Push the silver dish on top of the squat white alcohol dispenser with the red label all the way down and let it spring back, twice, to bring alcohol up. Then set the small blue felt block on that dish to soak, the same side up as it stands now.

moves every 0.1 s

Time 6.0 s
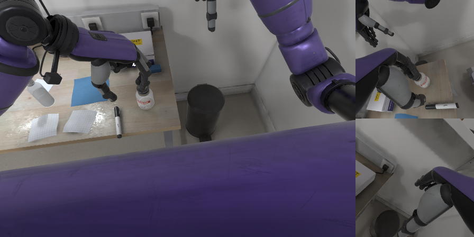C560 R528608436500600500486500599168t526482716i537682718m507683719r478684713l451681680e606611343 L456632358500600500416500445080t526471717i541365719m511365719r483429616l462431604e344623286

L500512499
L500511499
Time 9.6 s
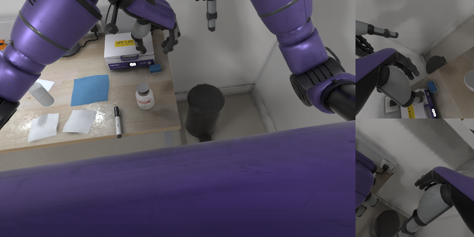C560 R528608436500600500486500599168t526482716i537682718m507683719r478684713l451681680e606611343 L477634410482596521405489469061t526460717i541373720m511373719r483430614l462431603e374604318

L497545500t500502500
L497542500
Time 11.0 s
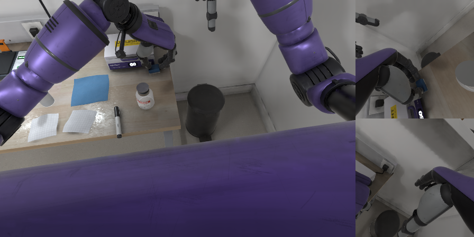C560 R528608436500600500486500599168t526482716i537682718m507683719r478684713l451681680e606611343 L476652410481596521406488469030t527445716i541389718m511389717r483429606l463429596e374613312

L508471482r499499495l500499496
R500498498 L509465478500499500500t500497500i500503500m500503500r499499495l500499496
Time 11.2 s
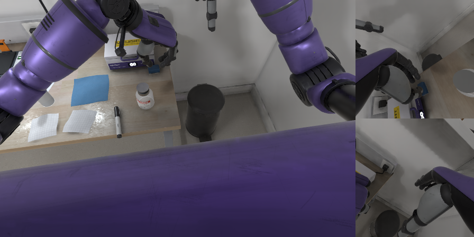C560 R528608436500600500486500599168t526482716i537682718m507683719r478684713l451681680e606611343 L478645406481596522406489468027t527444715i541391718m511390718r483429603l463428593e373612313

L509463479500498501500t499503502i501500501m500501501r499501512l500503511
L507466484t499503502
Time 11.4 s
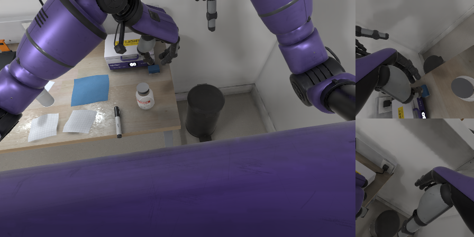C560 R528607436500600500486500599168t526482716i537682718m507683719r478684713l451681680e606611343 L480637402481595523407489466027t527445717i541391719m511391718r483430610l462431599e373610314

L504481492t499503501m500499501l501502509
L501494498t500495499i500503499m500502499r500499499l501499499
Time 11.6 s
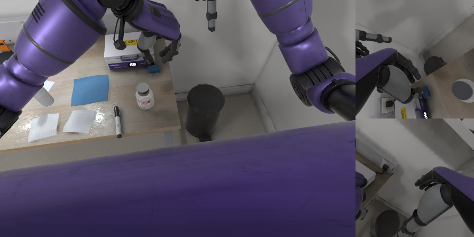C560 R528607436500600500486500599168t526482716i537682718m507683719r478684713l451681680e605611343 L480635401480595522407488466029t526446717i542391719m511391719r482430615l463432604e373608315

Lt500499500i500501500m500500501r500499500l501500500
Lt500496500i499502500m500502500r500500498l501500499
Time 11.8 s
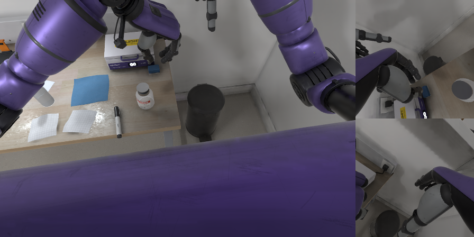C560 R528608436500600500486500599168t526482716i537682718m507683719r478684713l451681680e606611343 L480635401480596521407488467026t527444717i542392719m511392719r482429614l463431603e374608316

Lt500494499i499503499m500503499r500500495l501499496
R500499498 L499501500501500500500t500510501i500490500m500491500r500500502l500500501
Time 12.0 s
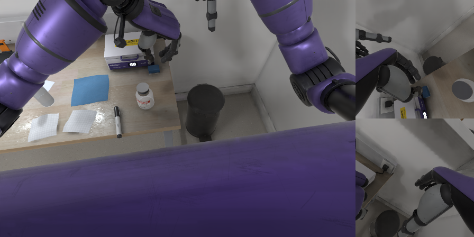C560 R528607436500600500486500599168t526482716i537682718m507683719r478684713l451681680e606611343 L480634401480596521407488467020t527440716i541394718m511394718r483430611l463431600e374608316

L496506502501502499500t500521501i501481501m500481501
L494511504501503497500t500521501i501481501m500482501r500500504
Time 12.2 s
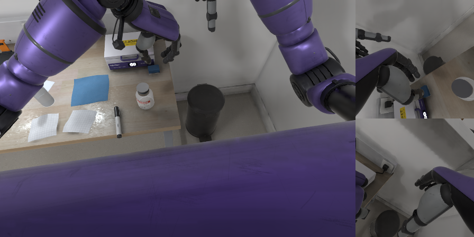C560 R528608435500600500486500599168t526482716i537682718m507683719r478684713l451681680e606611343 L479636402481596523406489468052t527457718i542379720m511379719r483430615l462432604e373608315

L492514508502504495500
L490519510503506494500i500497500m500497500
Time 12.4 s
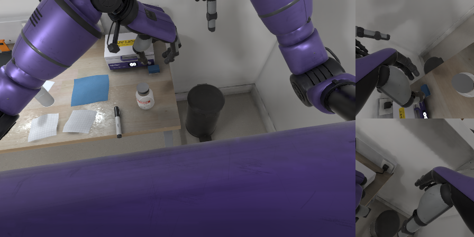C560 R528608435500600500486500599168t526482716i537682718m507683719r478684713l451681680e606611343 L478640404486596525404493472063t526463718i542373719m511374719r483430616l462432604e371611313

L489522511503506494500
L490523510503505495500
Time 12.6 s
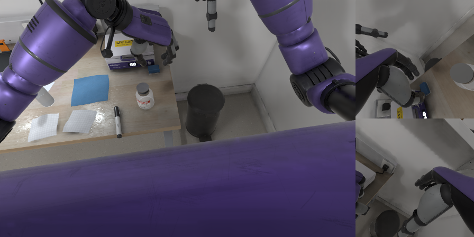C560 R528608435500600500486500599168t526482716i537682718m507683719r478684713l451681680e606611343 L476645407491596527403497476064t526463718i542373720m511373719r483430616l462432604e368614309

L493524508502503496500
L496522505
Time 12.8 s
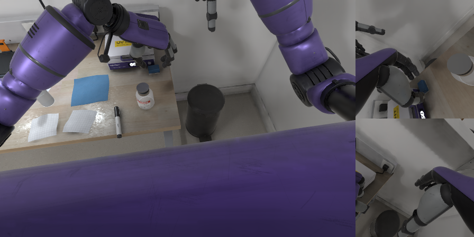C560 R528608435500600500486500599168t526482716i537682718m507683719r478684713l451681680e606611343 L475651409494596527402500478064t526463718i542373720m511373719r483430616l462432604e366616307

L498518503
L499513501t500491500i500508500m500508500
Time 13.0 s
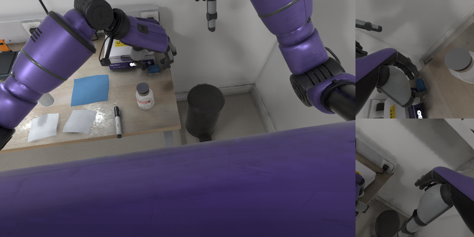C560 R528608435500600500486500599168t526482716i537682718m507683719r478684713l451681680e606611343 L475654410494596527402500478063t527463718i542373720m511373719r483430616l462432604e366618305

L499510500t500487500i500513500m500512500
L499507499t500488500i500513500m500512500
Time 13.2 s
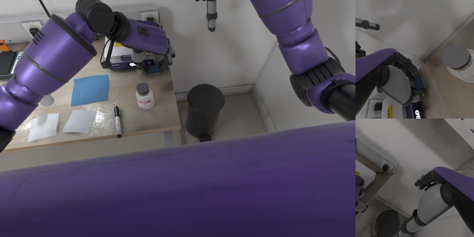C560 R528608435500600500486500599168t526482716i537682718m507683719r478684713l451681680e606611343 L474657410494596528403500478047t526455718i542382720m511382720r483430616l462432604e366619304

L500502499501500500500t500495500i500506500m500505500
Lt500497499i499501499m500501499r500500499l501500499
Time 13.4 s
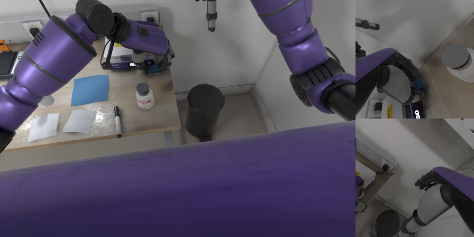C560 R528608436500600500486500599168t526482716i537682718m507683719r478684713l451681680e606611343 L474657410494596528403500478046t526456719i542384720m511383720r483430616l462432604e366619304

Lt501492498i499502499m500502498r500499495l501499496
Lt502488497i499504499m499504498r500500495l501499495
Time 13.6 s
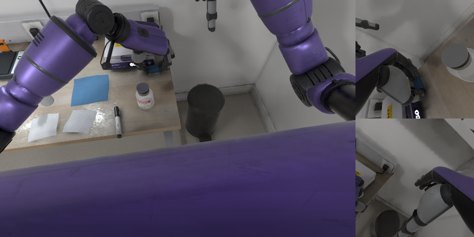C560 R528608435500600500486500599168t526482716i537682718m507683719r478684713l451681680e606611343 L474657410494596528403500478046t526455718i541383720m511382719r483429612l463431601e366619304

L501500499i499505499r500500495l501499496
L501498499t501488497i499506498m500507498r500499495l501499496
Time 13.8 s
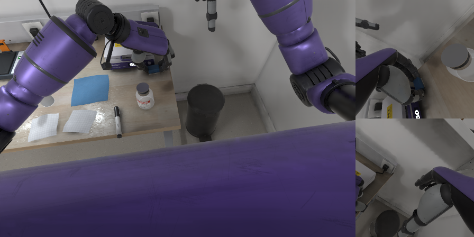C560 R528608435500600500486500599168t526482716i537682718m507683719r478684713l451681680e606611343 L474657410494596528403500478045t526454718i541383720m511382719r483429610l463430599e366619304

L501494498r500499495l501499496
L502486496t501488498r500499495l501499496
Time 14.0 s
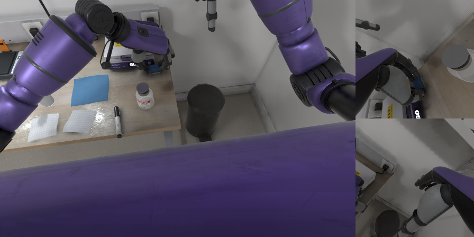C560 R528608435500600500486500599168t526482716i537682718m507683719r478684713l451681680e606611343 L474655409494596528403500478045t526455717i541383719m511383719r483429606l463429596e366619304

L503476493r499499495l500499496
L503468489
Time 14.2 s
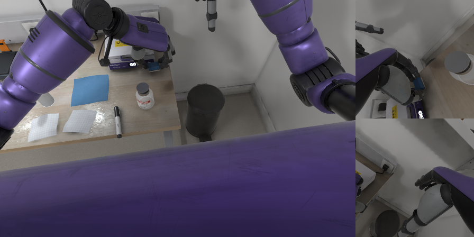C560 R528608435500600500486500599168t526482716i537682718m507683719r478684713l451681680e606611343 L475650408494596529403501478045t526455718i541384719m511383719r483428603l462428593e365618305

L503463484r499499495l500499496
L503460481
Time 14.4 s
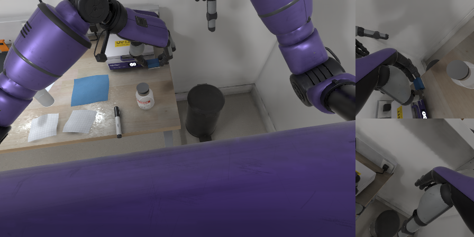C560 R528608435500600500486500599168t526482716i537682718m507683719r478684713l451681680e606611343 L476641404494595529403501478045t526455718i541384719m511383719r482428600l462428591e365616306

L502461481i500506499r500498497l500499497
L501467483
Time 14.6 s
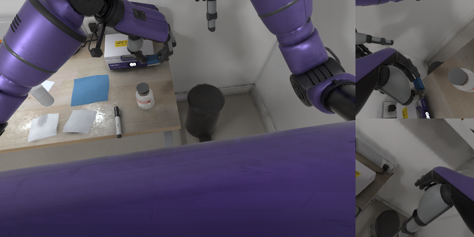C560 R528608436500600500486500599168t526482716i537682718m507683719r478684713l451681680e606611343 L476633400494595530403501478045t526455718i542383719m511383719r483427599l462427590e363613307

L501477487r500497499
L501486492
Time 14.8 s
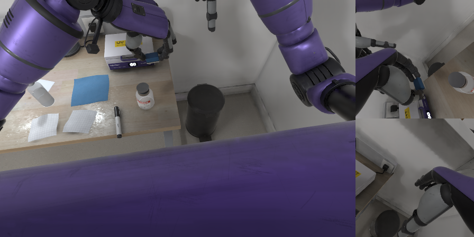C560 R528608435500600500486500599168t526482716i537682718m507683719r478684713l451681680e606611343 L476629398494595530403501478045t526455718i542384719m511383719r483426598l461427589e363612308

L501494496
hold
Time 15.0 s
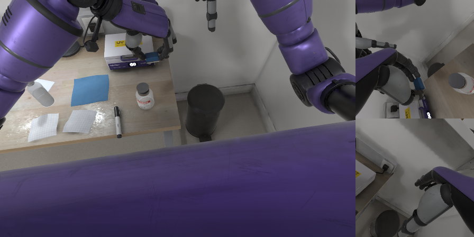C560 R528608435500600500486500599168t526482716i537682718m507683719r478684713l451681680e606611343 L476628398494595529403500478045t526455718i542384719m511383719r483425598l461427589e363611309

L500499499
hold
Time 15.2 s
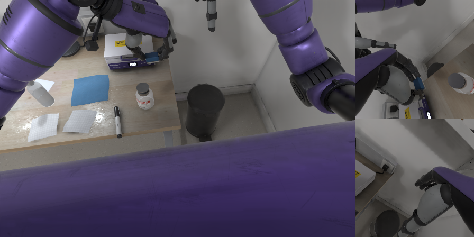C560 R528608435500600500486500599168t526482716i537682718m507683719r478684713l451681680e606611343 L476628398494596529402500478045t526455718i542384719m511383719r483425598l461427589e363610309

hold
L498498491500497500500
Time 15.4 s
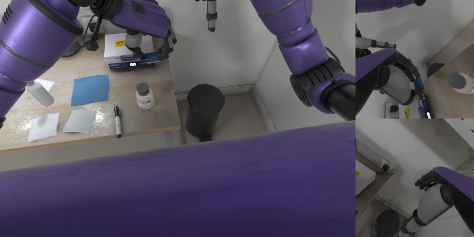C560 R528608435500600500486500599168t526482716i537682718m507683719r478684713l451681680e606611343 L476628397494596528403500477045t526455718i542384719m511383719r483425598l461427589e363610309

L496497482500494500500
L495494470500490500500
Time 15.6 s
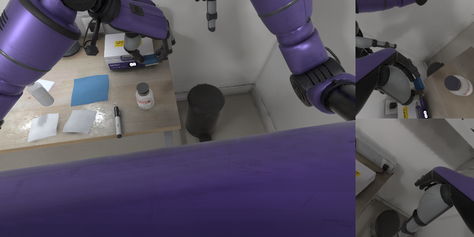C560 R528608435500600500486500599168t526482716i537682718m507683719r478684713l451681680e606611343 L475628393492596528404501471045t526455718i542384719m511383719r483425598l461427589e362612308

L493493462500487501500
L493493457500486501500
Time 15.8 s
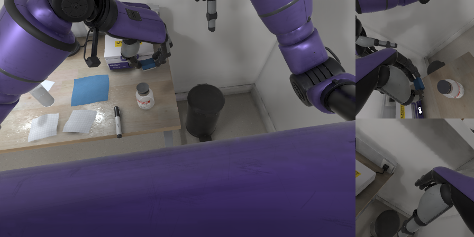C560 R528608435500600500486500599168t526482716i537682718m507683719r478684713l451681680e606611343 L473626384490596528408502461045t526455718i542384719m511383719r483425598l461427589e359614305

L492494456499486501500
L493499459498486502500
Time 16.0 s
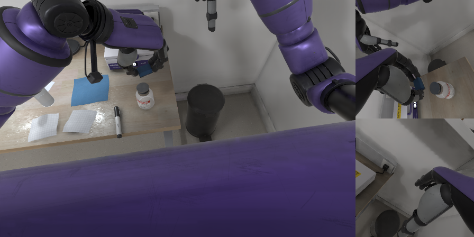C560 R528608436500600500486500599168t526482716i537682718m507683719r478684713l451681680e606611343 L470625375488595527413503450045t526455718i542384719m511383719r483425598l461427589e357617301

L494506464498488503500
L497512477498493503500
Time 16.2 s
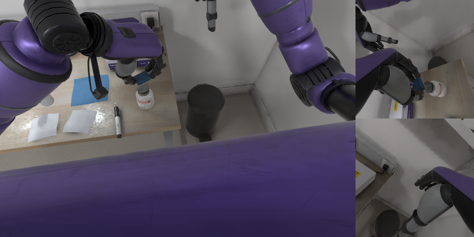C560 R528608436500600500486500599168t526482716i537682718m507683719r478684713l451681680e605611343 L469627368485595526418503443045t526455718i542384719m511383719r483425598l461427589e356619299

L499515490
L500514497
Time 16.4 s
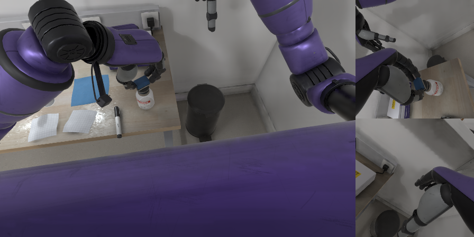C560 R528608435500600500486500599168t526482716i537682718m507683719r478684713l451681680e606611343 L469630366484595525419502442045t526455718i542384719m511383719r483425598l461427589e356621297

L501510499
L501504498
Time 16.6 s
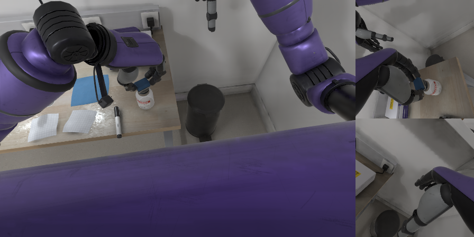C560 R528608435500600500486500599168t526482716i537682718m507683719r478684713l451681680e606611343 L469632366483596524418500442045t526455718i542384719m511383719r483425598l461427589e356622296

L500500498
hold
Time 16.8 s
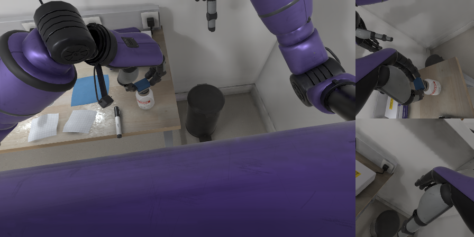C560 R528608435500600500486500599168t526482716i537682718m507683719r478684713l451681680e606611343 L469632366483596524418500443045t526455718i542384719m511383719r483425598l461427589e356622297

hold
L500500499t502491498i499504499m499504499
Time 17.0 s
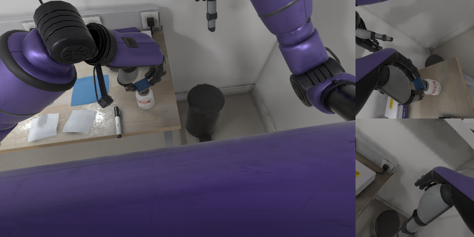C560 R528608435500600500486500599168t526482716i537682718m507683719r478684713l451681680e606611343 L469632366483596524418500443045t526455718i542384719m511383719r483425598l461427589e356621297

Lt501497500i500501500m500502500
Lt500501500i500499500m500499500
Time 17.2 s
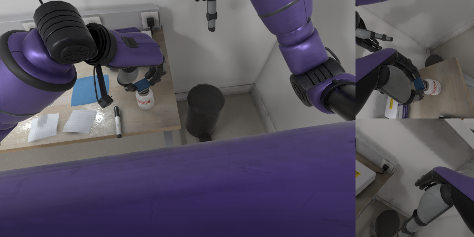C560 R528608436500600500486500599168t526482716i537682718m507683719r478684713l451681680e606611343 L468632366483596524418500443047t527455718i542383720m511382720r483425598l461427589e356622297

Lt500502500i500498500m500498500
Lt500503500i500497500m500497500
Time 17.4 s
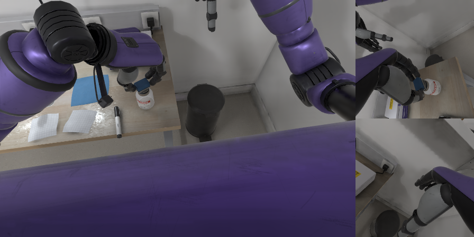C560 R528608436500600500486500599168t526482716i537682718m507683719r478684713l451681680e606611343 L468632366483596524418500443049t526457718i542382720m511381720r483425598l461427589e356622297

Lt500504500i500496500m500496500
Lt500506500i500492500m500493500r500501503l501503506
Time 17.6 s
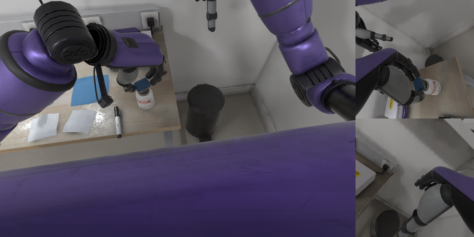C560 R528608435500600500486500599168t526482716i537682718m507683719r478684713l451681680e606611343 L468632366483596524418500443055t526459718i542379720m511378720r483425598l461427589e356622296

Lr500504511l501502505
Lr500502507l501503510
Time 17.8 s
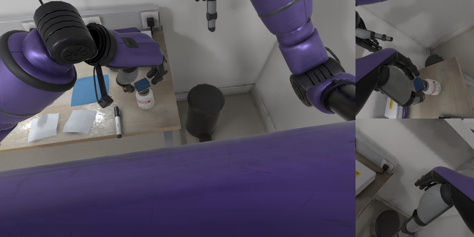C560 R528608436500600500486500599168t526482716i537682718m507683719r478684713l451681680e606611343 L468632366483596524418500443063t526463718i542373720m511374720r483428606l462429594e356622296

Ll501501506
L500498499t500502500i500498500m500497500r500500504l500500505
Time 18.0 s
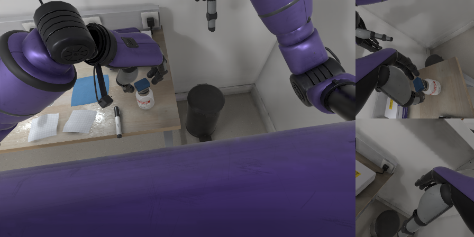C560 R528608435500600500486500599168t526482716i537682718m507683719r478684713l451681680e606611343 L468632366483596524418500443064t526463718i542373720m511373720r483428607l462431599e356622296

L500491499t500511500i500490500m500489500r500500503l501500503
L501483499t500514500i500487500m500486500r500500504l501500503
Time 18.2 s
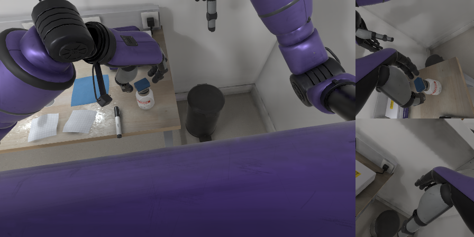C560 R528608435500600500486500599168t526482716i537682718m507683719r478684713l451681680e606611343 L468630366483596524418500443077t526470718i542366720m511366720r483428610l462431601e356621297

L501471499r500500504l501500502
L498462498l501501502
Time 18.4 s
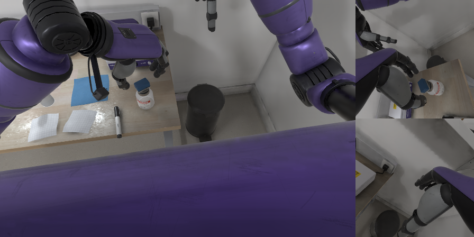C560 R528608435500600500486500599168t526482716i537682718m507683719r478684713l451681680e606611343 L468623366484596525418501443091t526476718i542360720m511359720r483428613l463431603e357618300

L487459497r500501503
L476463495l500501501
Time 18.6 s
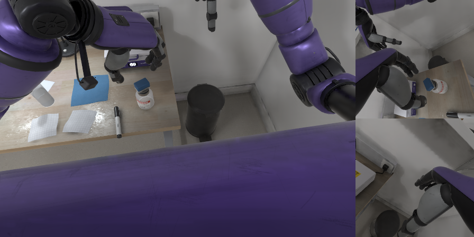C560 R528608435500600500486500599168t526482716i537682718m507683719r478684713l451681680e605611343 L465614366484595525418501443092t526477718i542360720m511359720r483429614l463432604e357614303

L466474494r500501502e479491494
L462486493
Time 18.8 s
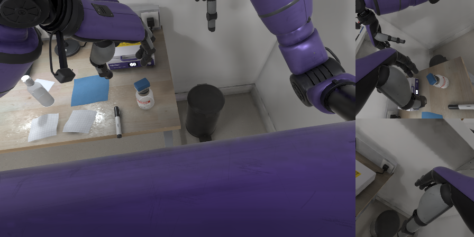C560 R528608435500600500486500599168t526482716i537682718m507683719r478684713l451681680e606611343 L457610365484595525418502443092t526477718i542360720m511359720r483429615l462432604e352611303

L468494494
L478496496
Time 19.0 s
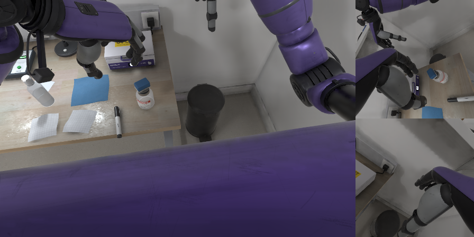C560 R528608435500600500486500599168t526482716i537682718m507683719r478684713l451681680e606611343 L451609364485596525418502443092t526477718i542360720m511359720r483430616l462432604e346611299

L490498497
L497499499
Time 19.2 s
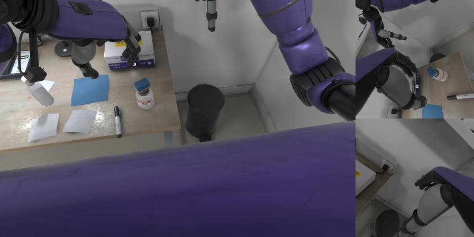C560 R528608435500600500486500599168t526482716i537682718m507683719r478684713l451681680e606611343 L449608363485596525418501443092t526477718i542360720m511359720r483430616l462432604e344610297

hold
hold
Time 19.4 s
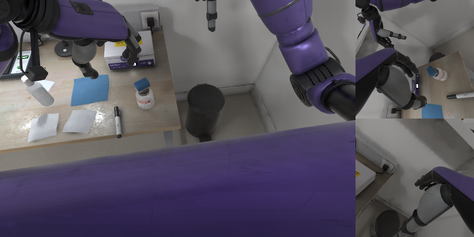C560 R528608435500600500486500599168t526482716i537682718m507683719r478684713l451681680e606611343 L449608364484596524418500443092t526477718i542360720m511359720r483430616l462432604e344610298

hold
hold
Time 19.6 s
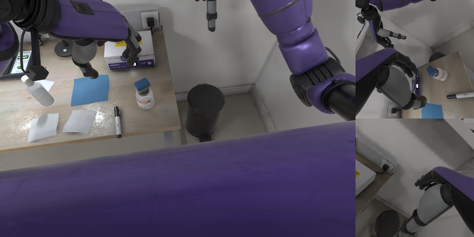C560 R528608435500600500486500599168t526482716i537682718m507683719r478684713l451681680e606611343 L449608364483596524418500443092t526477718i542360720m511359720r483430616l462432604e345610298

hold
hold
